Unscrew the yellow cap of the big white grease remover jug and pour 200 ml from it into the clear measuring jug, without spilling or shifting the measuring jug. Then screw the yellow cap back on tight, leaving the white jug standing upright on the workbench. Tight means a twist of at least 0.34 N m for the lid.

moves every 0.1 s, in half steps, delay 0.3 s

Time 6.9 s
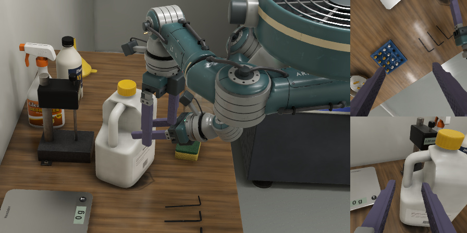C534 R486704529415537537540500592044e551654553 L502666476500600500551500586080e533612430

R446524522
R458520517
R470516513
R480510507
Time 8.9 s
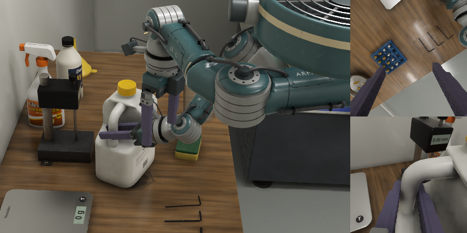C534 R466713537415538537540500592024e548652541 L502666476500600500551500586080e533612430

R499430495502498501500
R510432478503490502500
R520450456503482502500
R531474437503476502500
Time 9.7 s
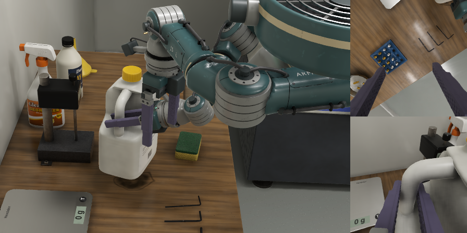C534 R473699526411538524527503596024e546649556 L502666476500600500551500586080e533612430

R545498417505470499500 L499500502
R546498416504470500500 L500500509
R546500416504468500500 L498500520500502500500
R545500417504468500500 L497500537500504500500
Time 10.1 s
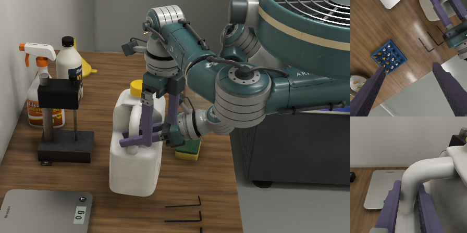C534 R483700508407537503505503600024e548651554 L502666476500600500551500586080e533612430

R547498418504470500500 L498500552502504501500
R546498420504472500500 L498502559
R542498427506474501500 L497502558500504500500
R530498448506480501500 L498500543
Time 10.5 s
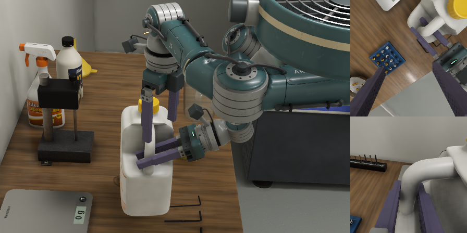C534 R493700490409537482481502598024e549653550 L502667482501600500553500585080e531612436

R521498468504488500500e496496484 L499500527501502503500
R509498484503494502500e494496490 L498500512
hold
hold
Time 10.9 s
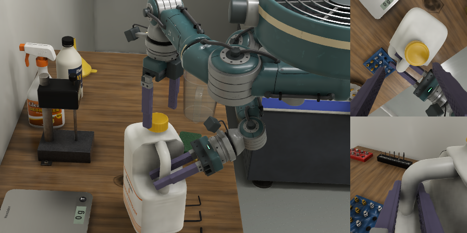C534 R501700476413538467465501594024e549653545 L502667492501600500555500584080e530612445

R499496502506500501500
R499496502506500501500
R499496502505500503500 L500500500
L500502500
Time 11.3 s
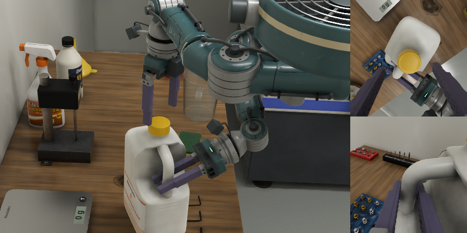C534 R502700475414537465463501593024e549653545 L502667493500600500555500584080e530612446

R500498500505500503500 L500508500498500499500
L497514501497500498488
L498524503496500500500
L498534503496500500500
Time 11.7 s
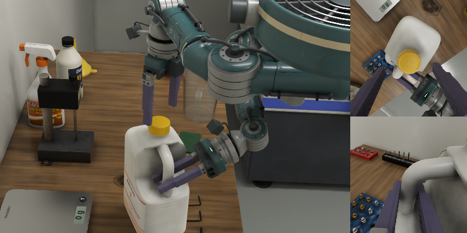C534 R502700475414537466463500593024e549653545 L502667493500600500555500584080e530612446

L499536502
L498532499
L500524500
L499514502
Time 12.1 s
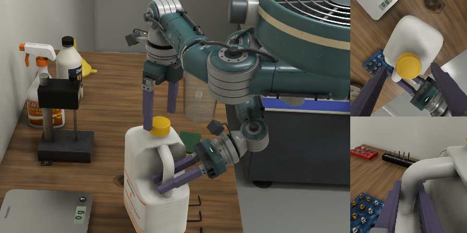C534 R502700475414537466463500593024e549653545 L502673494501600497555502584068e531615449

L497506501
L498502499
hold
L500498500500500500460
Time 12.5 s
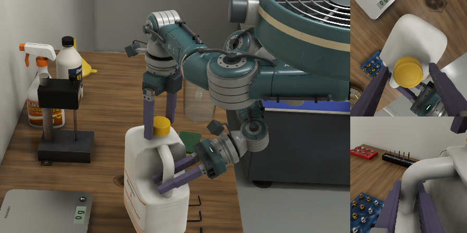C534 R502700475414537466463500593024e549653545 L502678494501600497555502584068e531617449

L500498500500500500460
L498500499500500500460
L498500499500500500460
L499500502500500500460
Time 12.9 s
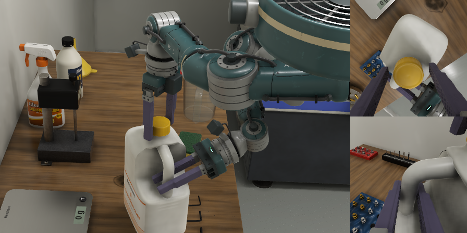C534 R502700475414537466463500593024e549653545 L502678494501600497555502584067e531617449

L499500502500500500460
L500500500500500500490
L500498500500500500490
L500498500500500500490
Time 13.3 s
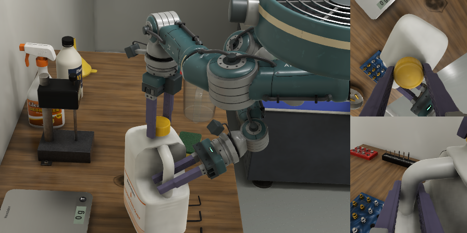C534 R502700475414537466463500593024e549653545 L502678494501600497555502584046e531617449

hold
hold
hold
hold
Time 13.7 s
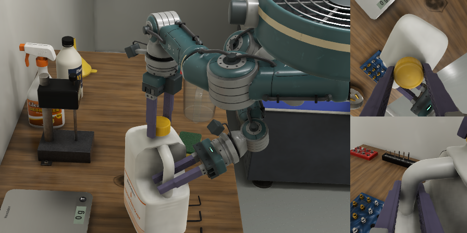C534 R502700475414537466463500593024e549653545 L502678494501600497555502583046e531617449

L497500501499476502500
L497500501499450502500
R497496501505502503500 L501498503502422501500
R497494501 L503498502503400499500
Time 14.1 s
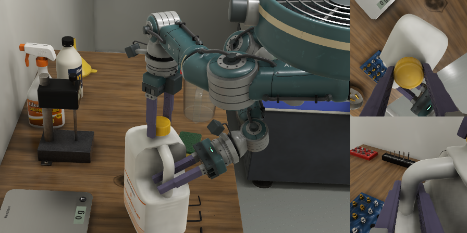C534 R502700475414537466463500593024e549653545 L502678494501600497554502584046e531617449

L503498502503390499500e500498500
L503498502502390501500
L502498501500392500500
L502498501500394500500
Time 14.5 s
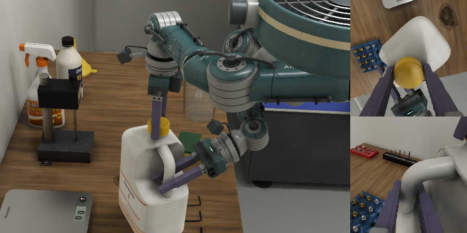C534 R502700475414538466463500593024e549653545 L501678494499600497497503600046e531618449

L502498501499394502500
L502498501499394502500
L502498501499394502500
L502498501500394500500
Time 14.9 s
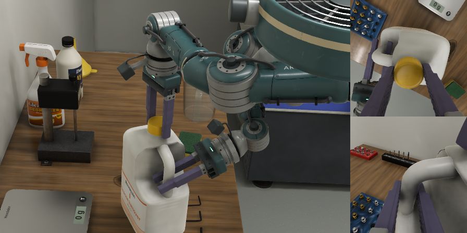C534 R502700475414538466464500593024e549653545 L501678494500600497426502567046e531619449

L502498501500392500500
L502498501497394501500e502504508
L502498501497394501500
R498498499 L502498501499394502500
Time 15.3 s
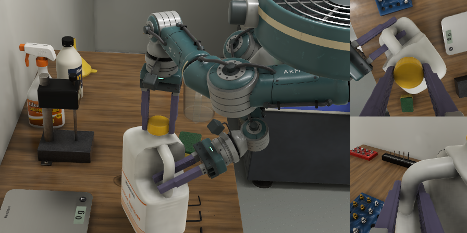C534 R502700475414538466464501593024e549653545 L501678494500600498400500495046e532622449

L502498501500392500500
L502498501500394500500e501504505
L502496501500396500500
L502496501499394502500
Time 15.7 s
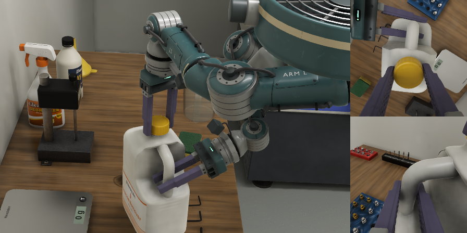C534 R502700475414537466464501593024e549653545 L501678494499600497434498425046e533624450

L502498501499394502500
L502498501500394500500
L502498501500394500500
L502498501499394502500e501502505
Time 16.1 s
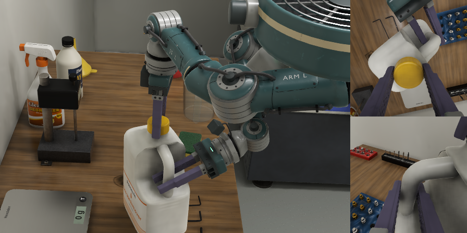C534 R502700475413537466464500593024e549653545 L501677494499600497506497400046e533625450

L502498501501394503500
L500496500502400501500e499500502
L501488503500438500500
L498478499500478500500e493480496
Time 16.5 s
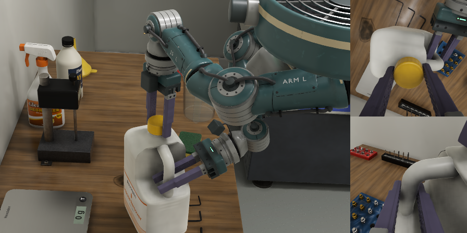C534 R502700475413537466464500593024e549653544 L501677494500600496569498427046e534626451

L495468488e489470482
L489460475e490466473
L487464470e493468473
L491474472e493472475
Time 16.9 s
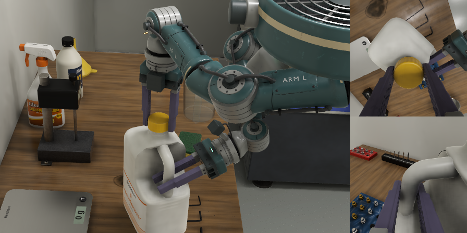C534 R502700475414537466463499593024e549653544 L501674494501600497594498467046e532623450

L494488483e497484485
hold
hold
hold
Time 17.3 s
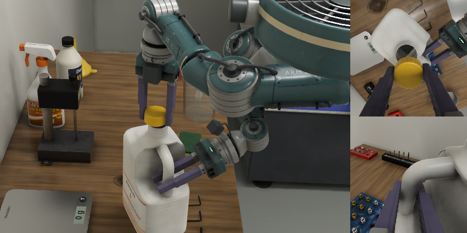C534 R502700475414537466463500593024e549653545 L500668488501600497594498467046e531618446

R496490511500502500500 L499500497502504501500
R490484526497504498500 L499504497503510499500
R479474548492506498500 L499508495505522499500
R472468565486508497500 L499510490507530500500
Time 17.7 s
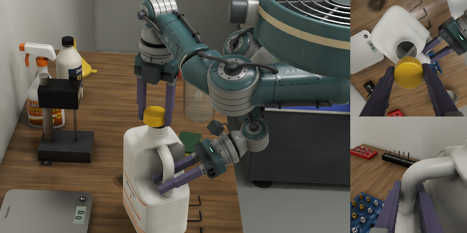C534 R502700475414538466463500593024e549653545 L499667488501600497594498466046e531618445

R468464576482510495500 L500512488509534500500
R469466582481512494500 L501514489510534499500
R469468586480512495500 L501514489510536499500
R473472588480512495500 L500512488509536500500
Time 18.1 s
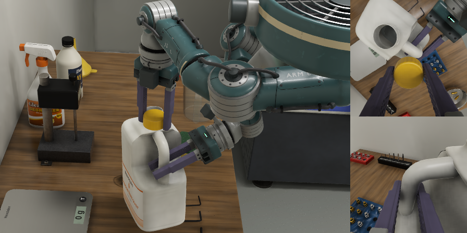C534 R497695486414538466468513594024e547649559 L499669486501600502587500450046e532620440

R475474587478512494500 L500512488509536500500
R479476589476514493500e525464569 L500514488511536501500
R482478591477514496500e530466564 L500514488510536503500
R490480591477514496500e538468559 L500512488510534503500
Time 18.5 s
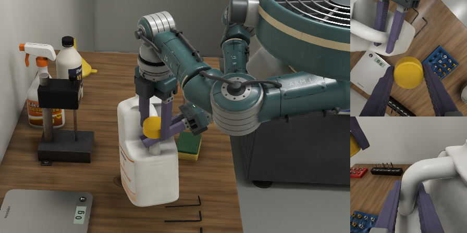C534 R492689504414538466477532592024e550642577 L500672483502600508570504429046e533622435

R496484592474514497500e545470554 L500512488510534503500
R502486593472516496500 L499512490511536504500
R509486593472516496500 L500514488511536504500
R517486591472514496500 L500514488510534506500
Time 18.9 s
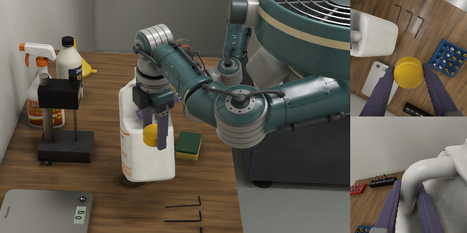C534 R489685524412534466488552585024e559635590 L500675481504599515549512414046e535624430

R523486589471514498500 L500512488510534506500
R528486588470516499500 L500512488512536507500
R535486584470514499500 L500514488511536509500
R541488581470514499500 L499514490511534509500
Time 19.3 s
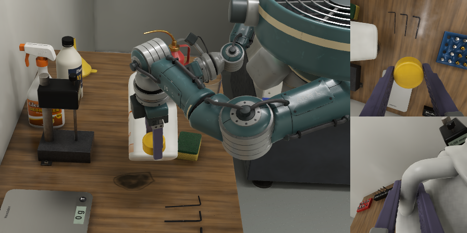C534 R491683543410530468498570571024e570628599 L500678478505597522524521405046e537626426

R547488580472514500500 L499512490511534509500
R551486575471514502500 L500512488510532510500
R553486576468514503500 L501512489510532510500
R554488575470512504500 L499510490511530509500
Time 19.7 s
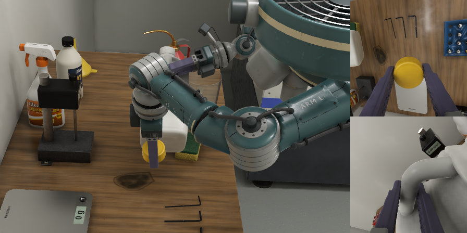C534 R500681561407524471505584553024e579621603 L500681476506595530497530405046e539629422

R554490570470512504500 L500508493508524507500
R552490566470512504500 L500506496504516505500
R540490555472510505500
R524492543475506504500
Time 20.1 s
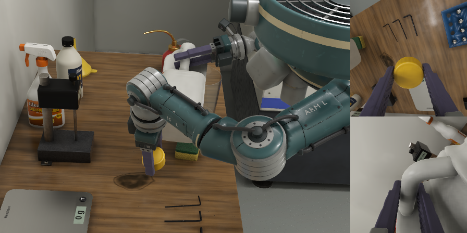C534 R512679577405516475507594533024e584616604 L500684473507593535474536411046e541630420

R510494531475504504500 L497500501500500500500
R504492525475502504500
R501492522475502504500
R501494522473502503500
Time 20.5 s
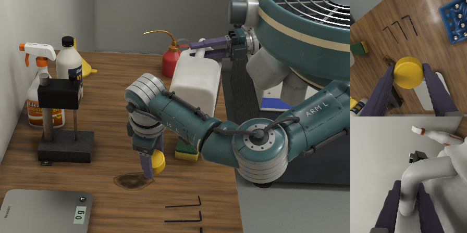C534 R520678588403510477507599514024e585617604 L500684473508593536469537412046e541630420

R501494522475502504500 L500500500
R502494520475500504500
R501494514480500502500
R500496509487502502500
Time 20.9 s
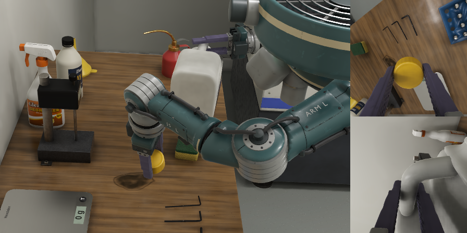C534 R520677593403503476504600496024e584620604 L500684473508593536469537412046e541630420

R499496506490502501500
hold
hold
hold
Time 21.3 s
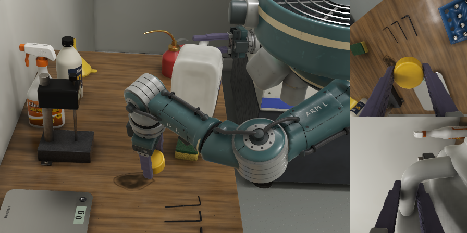C534 R521677595403500477503599486024e584622603 L500684473508593536469537412046e541630420

R500494500495500501500
hold
hold
hold
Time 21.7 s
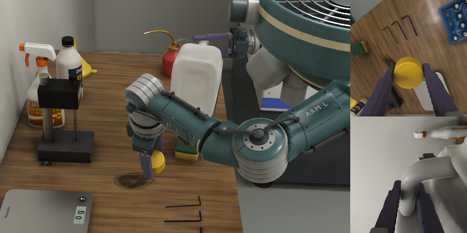C534 R521677595403499477503599485024e584622603 L500684473508593536469537412046e541630420

hold
hold
R499496502
hold
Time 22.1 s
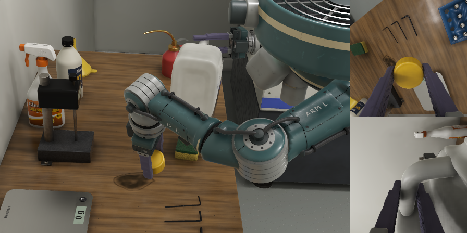C534 R521677595403499477503599484024e584622603 L500684473508593536469537412046e541630420

hold
hold
hold
hold
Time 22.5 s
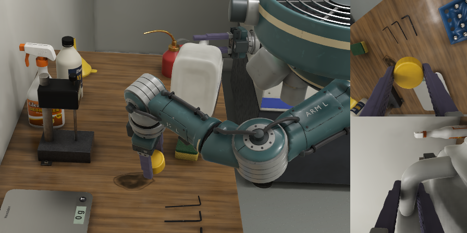C534 R521677595403499477503599484024e584622603 L500684473508593536469537412046e541630420

hold
hold
hold
hold
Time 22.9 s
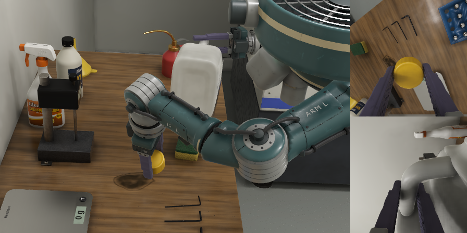C534 R521677595403499477503599484024e584622603 L500684473508593536469537412046e541630420

hold
hold
hold
hold
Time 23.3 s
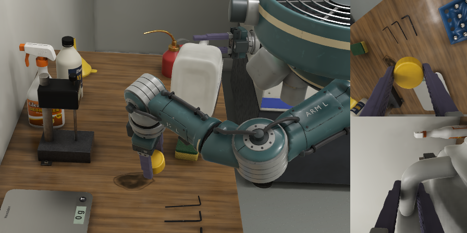C534 R521677595403499477503599484024e584622603 L500684473508593536469537412046e541630420

hold
hold
hold
hold
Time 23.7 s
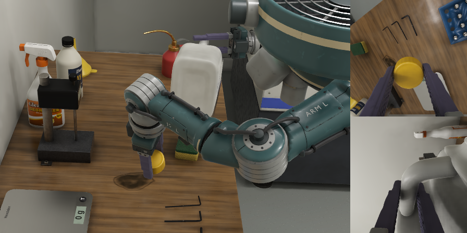C534 R521677595403499477503599484024e584622603 L500684473508593536469537412046e541630420

hold
hold
hold
hold
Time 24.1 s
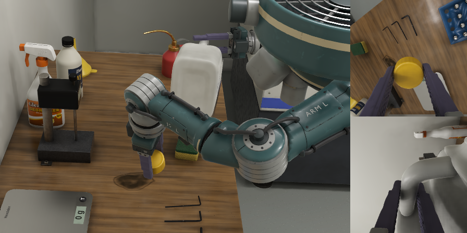C534 R521677595403499477503599484024e584622603 L500684473508593536469537412046e541630420

R500496504490498501500
R500494509486498501500
R500496512486500501500
R502496513486502504500
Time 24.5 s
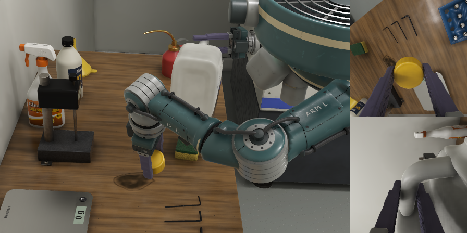C534 R521677595403499476503599484024e584623603 L500684473508593536469537412046e541630420

R502496513486502504500
R500496512486500501500
R499496506490500501500
hold
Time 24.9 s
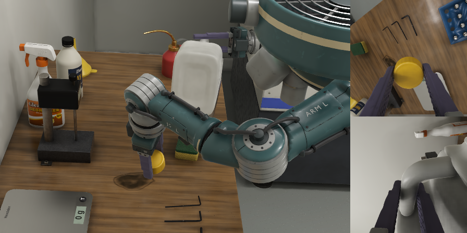C534 R521677598403495476501597475024e583625602 L500684473508593536469537412046e541630420

R499496502
hold
hold
R500496504493500500500
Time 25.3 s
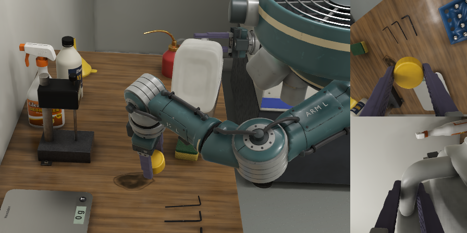C534 R521677599403494477501596472024e583626602 L500684473508593536469537412046e541630420

R500496507490500501500
R500496509489500503500
R499496506490500501500
R500496504
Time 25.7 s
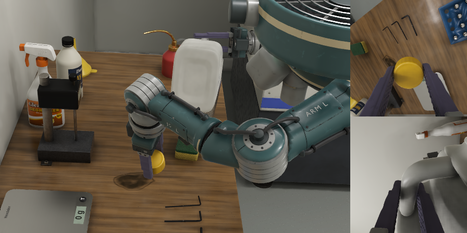C534 R521677599403494477501595470024e583626602 L500684473508593536469537412046e541630420

hold
hold
hold
hold
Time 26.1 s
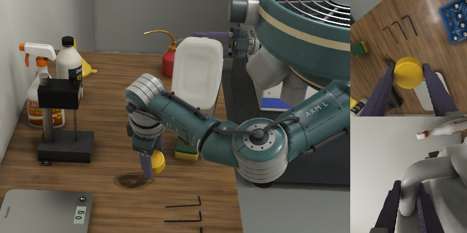C534 R522677600403492477501594467024e583627602 L500684473508593536469537412046e541630420

R499496502495500501500
R500496504
R499496506493500500500
R500498504493500500500
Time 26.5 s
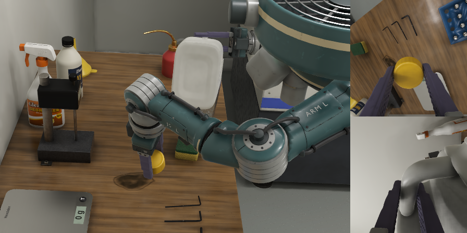C534 R522677600403492477501594466024e583628602 L500684473508593536469537412046e541630420

hold
R499496502
hold
hold
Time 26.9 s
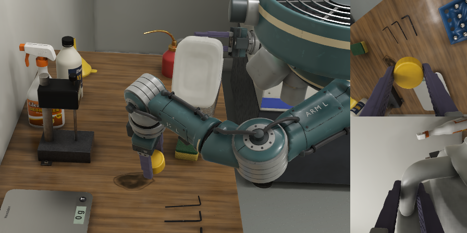C534 R522677601403491477500593464024e583628601 L500684473508593536469537412046e541630420

hold
hold
R499498502495500501500
hold
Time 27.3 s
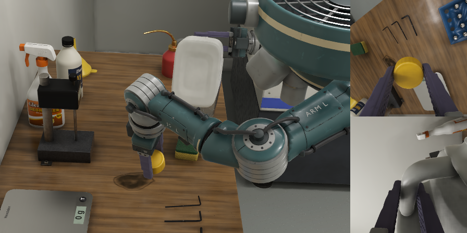C534 R522677601403491477500593464024e583628601 L500684473508593536469537412046e541630420

R499496502
hold
hold
hold
